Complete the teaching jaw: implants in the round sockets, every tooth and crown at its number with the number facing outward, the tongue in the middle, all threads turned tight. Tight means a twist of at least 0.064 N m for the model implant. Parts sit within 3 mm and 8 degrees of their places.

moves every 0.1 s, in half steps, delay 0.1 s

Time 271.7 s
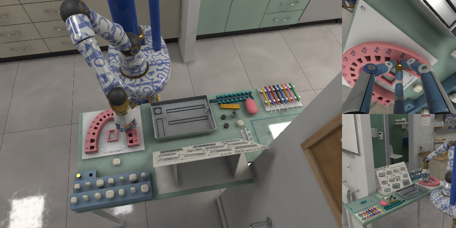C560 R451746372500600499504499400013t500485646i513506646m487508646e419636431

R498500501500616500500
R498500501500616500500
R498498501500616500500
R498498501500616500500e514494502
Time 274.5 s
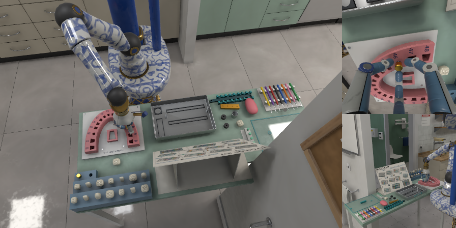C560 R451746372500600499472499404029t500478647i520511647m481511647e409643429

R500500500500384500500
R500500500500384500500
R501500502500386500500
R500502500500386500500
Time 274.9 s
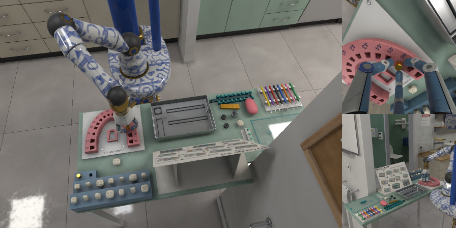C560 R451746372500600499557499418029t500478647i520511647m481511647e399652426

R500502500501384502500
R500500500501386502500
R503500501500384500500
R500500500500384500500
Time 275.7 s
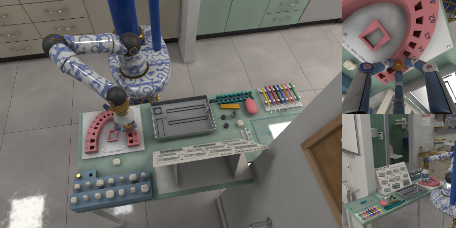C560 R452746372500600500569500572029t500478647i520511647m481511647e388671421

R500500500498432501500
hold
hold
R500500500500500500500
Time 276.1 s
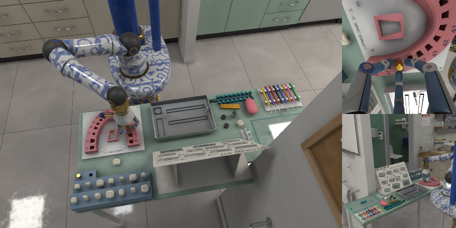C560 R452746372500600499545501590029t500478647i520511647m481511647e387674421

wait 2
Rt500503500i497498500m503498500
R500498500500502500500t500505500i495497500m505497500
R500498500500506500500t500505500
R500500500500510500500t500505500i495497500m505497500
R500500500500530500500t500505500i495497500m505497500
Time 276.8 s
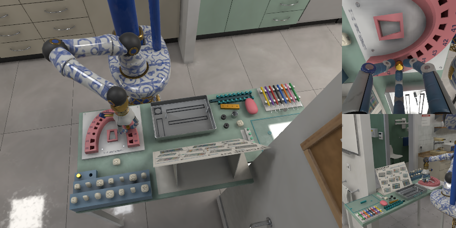C560 R452746372500600499547501588019t500483647i515509647m485509647e387674421

R500500500500556500500t500505500i499500500m505497500e506484504
R501500502500584500500t500501500i497499499m502499499
R501500502502606499500t500504497i492497496m506496496
R501500502500614500500t500508495i487494493m510494493e518462509
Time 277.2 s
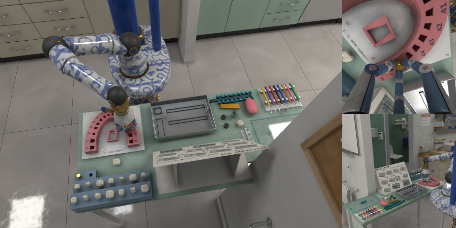C560 R452746371500600499584501554015t500484648i515508648m488507647e390667422

R498500501500614500500t500510495i487493493m512493493
R498500501500614500500
R501498502500618500500
R501498502500616500500e528458511
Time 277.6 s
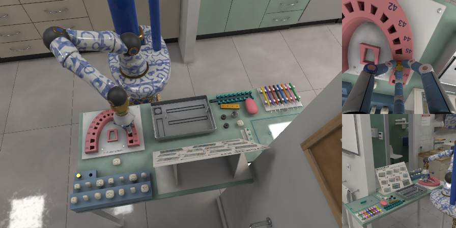C560 R451747371499600499595500469013t500485646i513507647m488506646e395658425

R501498502500616500500i489493494
R501498502499616498500
R501498502499616498500
R501498502500616500500
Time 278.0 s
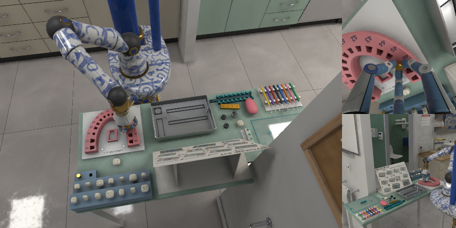C560 R451747372500600499536499407013t500485646i513507647m488507647e403648427

R503500501500614500500
R503498501500614500500
R501498502500616500500e543470510
R502500499500616500500
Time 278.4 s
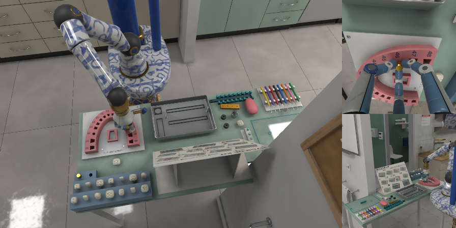C560 R451747372499600500450499413013t500486646i513507647m488507647e414640429

R502498499497614499500
R502498499498614501500
R502498499500614500500
R500498500500616500500
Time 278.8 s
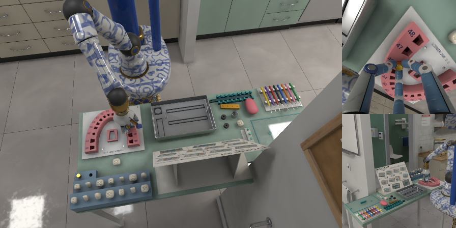C560 R451747372500600500401499484013t500486646i513508647m488507647e424635431

R500498500498614501500
R499498498500614500500
R499498498500608500500
R499498498498566501500
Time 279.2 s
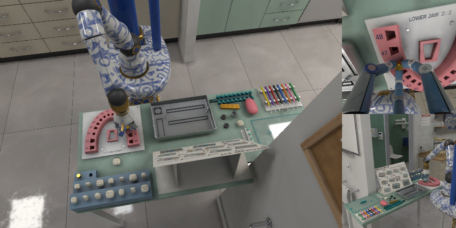C560 R451747372500600500425500566013t500486646i513507647m488507647e431632431

hold
R500498500500502500500
hold
Rt500507497i492494495m509495495
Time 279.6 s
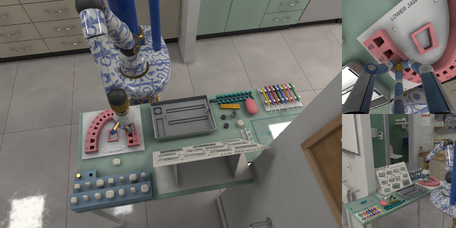C560 R451747372500600499439501579013t500486646i513507647m488507647e432632432

R499498498500498500500t500502499i497498499m503498499
R499498498500492500500t500499500i501500500m499500500
R500498500500468500500t500499500i501501500m499501500
R500500500500440500500t500498500i502501500m499501500e488502499
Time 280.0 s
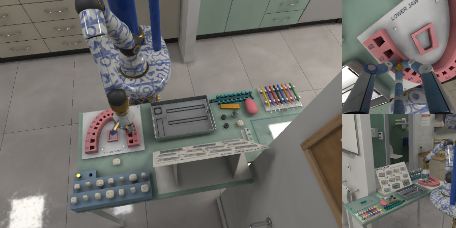C560 R451747372500600499434500575016t500484647i514508647m486507647e431632431

R500500500500414500500t500497500i502501500m499501500
R500500500500394500500t500494500i505502500m495503500
R500500500500386500500m494504499
R500500500500386500500m496503499
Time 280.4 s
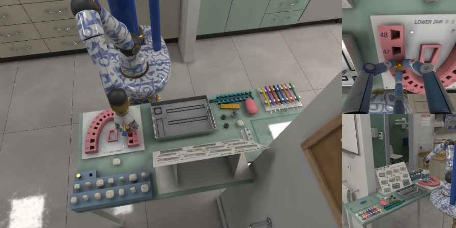C560 R451747372500600499401500515024t500480647i517510647m483509647e424634431

R501502502500384500500
R500502500500384500500
R500500500502386499500e456526493
R500500500502386499500
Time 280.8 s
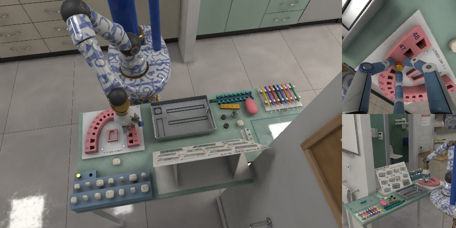C560 R451747372500600499426499433029t500478647i519511647m481512646e414640429

R500500500500384500500
R500500500500384500500
R500500500500386500500
R500500500500386500500
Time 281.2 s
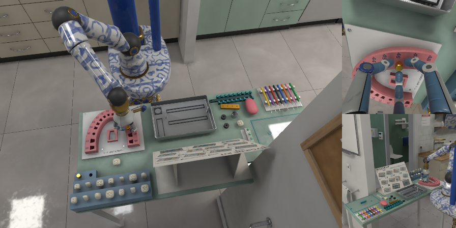C560 R451747372500600499506499400029t500478647i519511647m481512646e404648427

R501500502500384500500
R500500500500384500500
R502500499500384500500e464548487
R502500499501386502500
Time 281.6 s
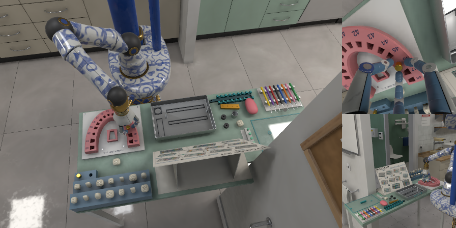C560 R452747372500600499581499441029t500478647i519511647m481512646e395658425

R500500500501384502500
R501500502500386500500e474546489
R500500500500384500500
R500500500500384500500
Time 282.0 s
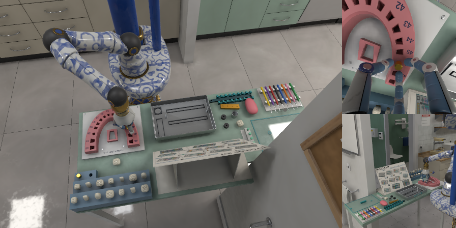C560 R452747372500600499597500525029t500478647i519511647m481512646e390667422

R500500500500386500500e483542488
R500500500500394500500
R500500500498432501500
hold
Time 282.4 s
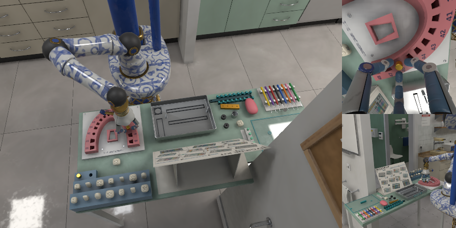C560 R452747372500600500549500587029t500478647i519511647m481512646e387675420

hold
R500500500500500500500
hold
hold
R500500500500502500500t500503500i496498499m502499500
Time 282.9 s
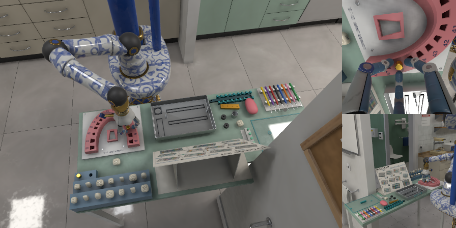C560 R452747372500600499544501590029t500478647i519511647m481512646e387675420

Rt500505500i494497499m504498500
R500500500500504500500t500505500
R500500500500510500500t500505500i496498500m504497500
R500500500500532500500t500505500i496498500m504497500
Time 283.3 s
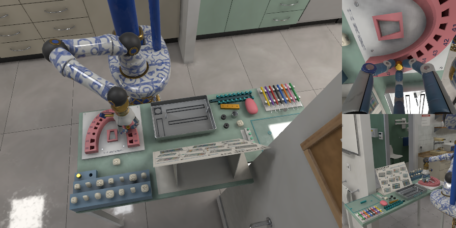C560 R452747372500600499548501588019t500483647i515508647m484509646e387674420

R500500500500556500500t500503500i500501500m504497500e506486504
R500500500500584500500t500500499i501501500m504498500
R500500500502606499500t500499499m504498500
R501500502500614500500t500504499i497498499m502499499e518462509
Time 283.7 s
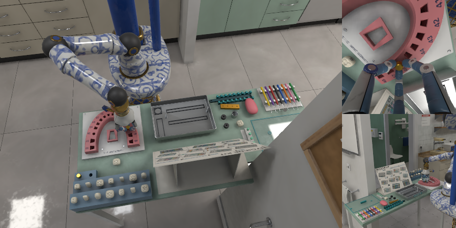C560 R452747372500600499590500544017t500483647i515509647m488508647e390668422

R501498502500616500500t500508497i492495496m505496496
R498500501500616500500t500512496i488493494m509493494
R500500500500616500500t500512495i489494494m511491493e525458510
R501498502500616500500
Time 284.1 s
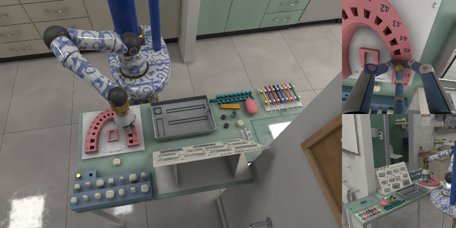C560 R451747372499600499591500458013t500485647i512508646m488508646e395659424

R501498502499614498500t500510495
R501498502499614498500i491493494
R501498502500616500500e537460510
R501498502500616500500
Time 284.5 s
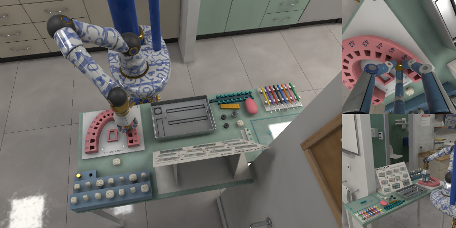C560 R451747372500600499526500403013t500486647i512508646m488508646e403649427

R501498502500616500500
R501498502500616500500i491492495m510490493
R500498500500616500500
R503498501498616501500
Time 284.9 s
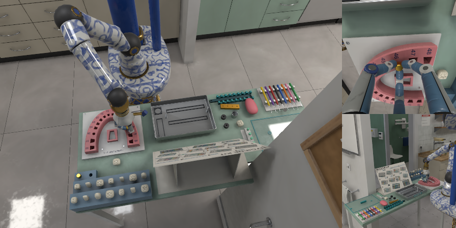C560 R451747372500600500441500419013t500486647i512508646m489508646e413641429

R503498501498616501500
R501498502500616500500
R500498500500614500500
R500498500500614500500m509489493
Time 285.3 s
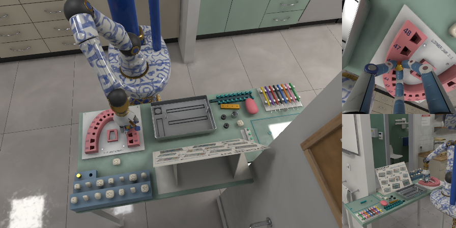C560 R451747372500600500400500495013t500485647i513508646m489508646e423635430

R502498499498614501500
R502498499498616501500
R502498499500608500500
R502498499500564500500
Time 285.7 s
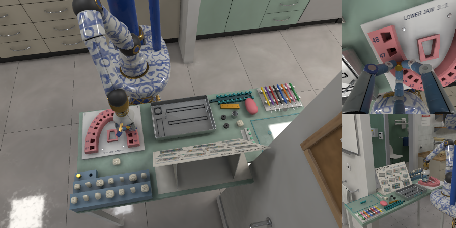C560 R451747372500600500431500573013t500485647i512508646m488508646e431632431

R500498500500522500500
hold
Rt500509496i492495496m507490494
Rt500507497i494496497m506491495
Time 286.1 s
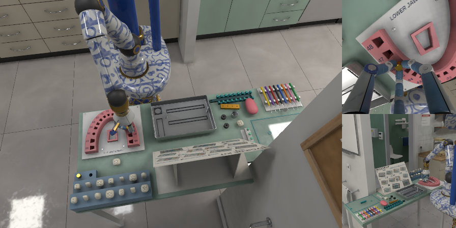C560 R451747372500600499439500579013t500485647i512508646m488508646e432632431

hold
R502496499t500508496i495495497
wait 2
R500496500500498500500t500507497i495496497m506493496
R500496500500492500500t500502499i498499499m502498499
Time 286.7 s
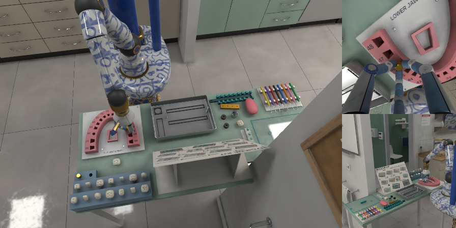C560 R451747372500600500438500579014t500485647i513508646m488507646e432632431

R502498499500468500500t500499500i501500500m499500500
R502498499500442500500t500499500i501500500m499501500
R500498500500414500500t500498500i502500500m499501500
R498500501500394500500t500497500i502501500m498501500e470510499
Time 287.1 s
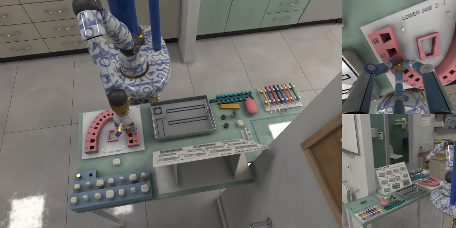C560 R452747372499600499411500546018t500484647i514509647m486508647e428633431

R500500500500388500500t500494500i505502500m495503500
R500500500500386500500
R498500501502384499500
R500500500502384499500
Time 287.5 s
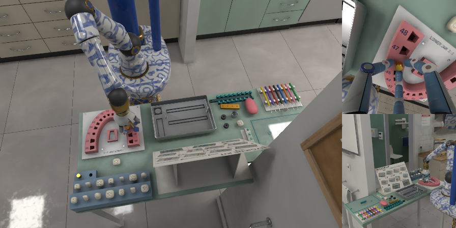C560 R451747372499600499408499461028t500478647i519511647m481511647e419637430

R502500499500384500500
R500500500500384500500
R500500500502384499500
R500500500502384499500
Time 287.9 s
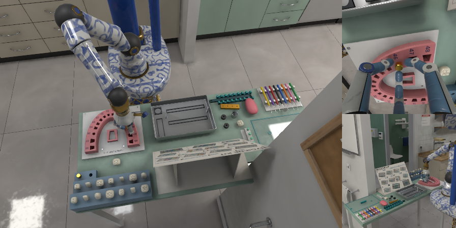C560 R451747372500600499473499404029t500478647i519511647m481511647e408644428

R500500500500386500500
R501500502500386500500
R500500500500384500500
R500500500500384500500
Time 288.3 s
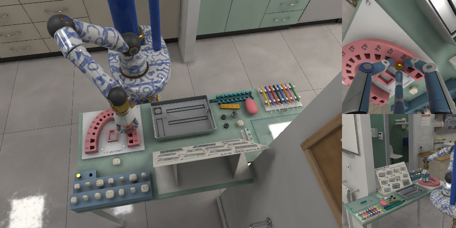C560 R451747372500600499557499418029t500478647i519511647m481511647e399653426

R502500499500384500500
R502500499500386500500
R500500500500384500500e471548488
R500500500500384500500
